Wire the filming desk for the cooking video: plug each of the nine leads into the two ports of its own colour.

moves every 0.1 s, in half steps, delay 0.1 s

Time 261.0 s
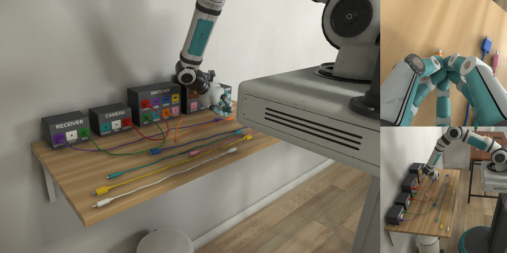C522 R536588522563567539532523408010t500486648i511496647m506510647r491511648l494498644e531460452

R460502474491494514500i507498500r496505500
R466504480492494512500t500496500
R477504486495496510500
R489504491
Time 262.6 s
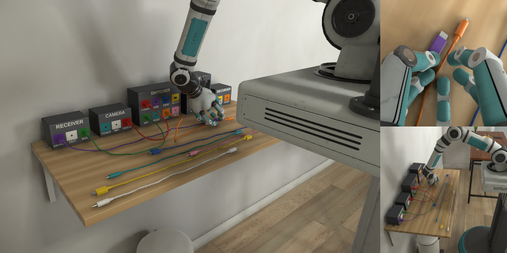C522 R525594515553577536534520408026t500479647i520494647m512517646r488517647l481494646e528460450

R524502484
R528502480r499502500l498501501
R533502476l498502501
R533502476r499503501
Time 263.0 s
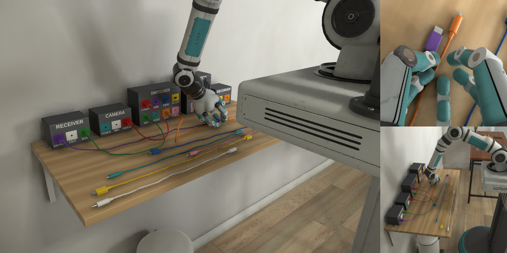C522 R529594513553577536534520408025t500479647i520494647m512517646r489515646l481492646e529458450

R532502479l497503501
R536502487r498503501l497504501
R539502495
R540502502r498502501
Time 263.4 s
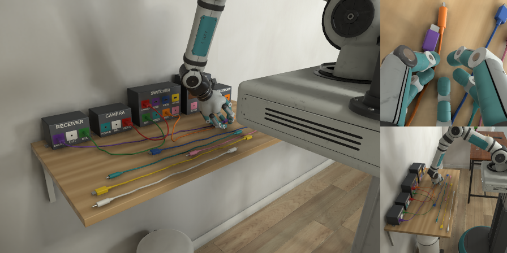C522 R534594509552577537535520408026t500479647i520494647m512517646r489517646l481492647e531455449

R538502504l497503500
R532502503
R521498503r498502502l497502501
R510488502r498502502
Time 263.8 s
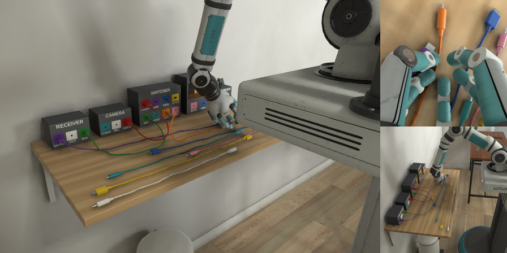C522 R541594510552577536535520408026t500479647i520494647m512517646r488517646l481495646e534454451

R504478499501498499500l497500501
R498474494504490496500r500499500l500498500
R494478490508480491500r501498499l502498500
R489484488511476488500l502498500
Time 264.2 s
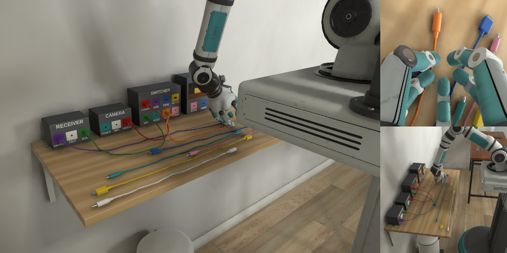C522 R542591510552576539538520410027t500479647i520494647m512517646r486519648l478496647e535451449

R488490487511474488500
R488492489509476489500
R493492493509482492500
R498496494504490496500
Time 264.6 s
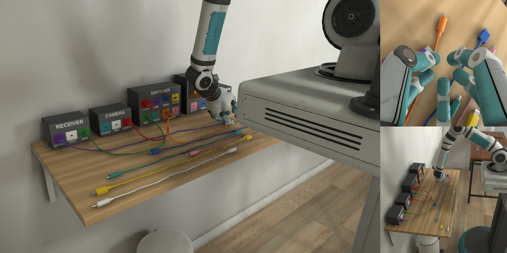C522 R539588508550568554555523420026t500479647i520494647m512517646r487517647l480494647e531450446

hold
hold
hold
hold
R504498504499498501500
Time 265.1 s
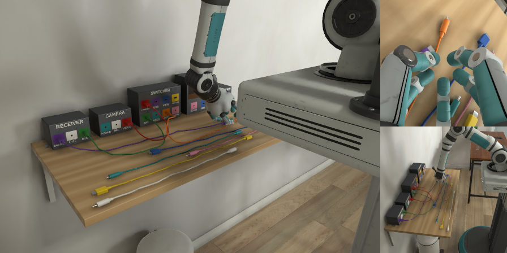C522 R538587507549566557559523423026t500479647i520494647m512517646r487517647l480494647e530450445

R509498510496498504500
R517498522490498509500
R522500531485496513500
R527500543481494517500
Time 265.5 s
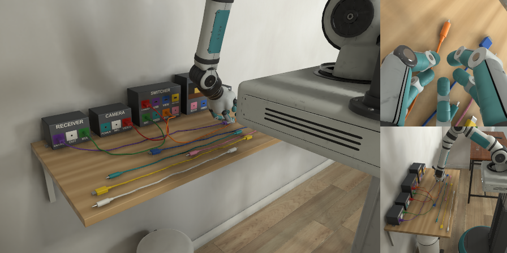C522 R540588510545571554560521423026t500479647i520494647m512517646r487517647l480494647e533449446

R531502547478494517500
R530502546478494517500
R526504541481494517500
R522504534485494513500
